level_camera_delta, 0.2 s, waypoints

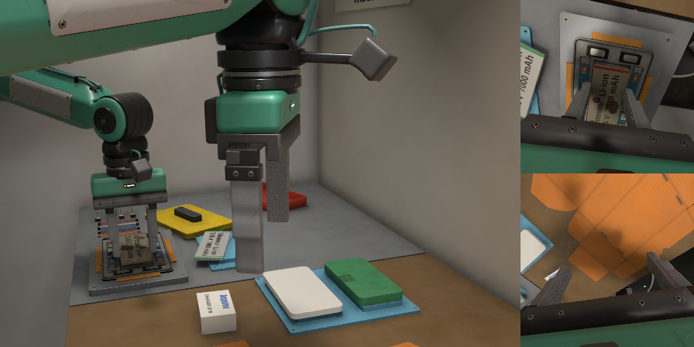R 0 159 444, 0 100 0, -21 0 -98, 110. L -211 318 825, 1 100 -1, -96 0 -28, 46. Base. Camera 353, -1 24 97, 100 3 0

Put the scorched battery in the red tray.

R500500500500500500500 L506480513500498500494 B500500500
